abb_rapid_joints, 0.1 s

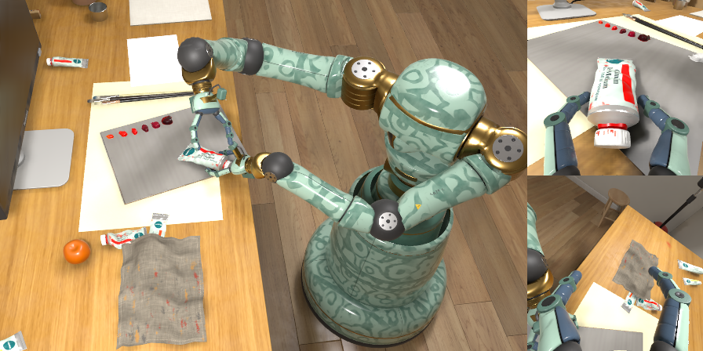R joints 93 74 -44 92 118 -80 29, 463 -282 210, 47 66 -58, 87 -27 40, 68, tips 0 -40 96, 0 39 97. L joints 74 -23 -74 67 -129 37 -87, 379 -358 19, 16 -89 -42, -99 -17 0, 47, tips 0 29 96, 0 -29 97. Torso joints 144. Camera 959 179 971, -51 -35 -79, -61 79 4
T_ROB_R: MoveAbsJ [92.9,73.8,-43.6,91.8,118.3,-80.0,29.3], vmax, fine, tool0;
T_ROB_R: g_MoveTo 68.0;
T_ROB_R: Set_thumb [0.0,-39.9,96.1];
T_ROB_R: Set_index [0.0,39.0,96.9];
T_ROB_L: MoveAbsJ [74.4,-22.6,-73.9,67.5,-129.4,37.4,-87.1], vmax, fine, tool0;
T_ROB_L: g_MoveTo 46.7;
T_ROB_L: Set_thumb [0.0,28.7,95.8];
T_ROB_L: Set_index [0.0,-28.9,96.6];
Set_torso [144.3];

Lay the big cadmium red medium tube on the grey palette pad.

T_ROB_R: g_MoveTo 68.3;
T_ROB_R: Set_index [0.0,38.9,96.9];
T_ROB_L: MoveAbsJ [73.0,-18.7,-73.6,73.8,-131.6,38.2,-84.8], vmax, fine, tool0;
T_ROB_L: g_MoveTo 46.6;
T_ROB_L: Set_thumb [0.0,28.7,96.8];
T_ROB_L: Set_index [0.0,-28.8,96.6];
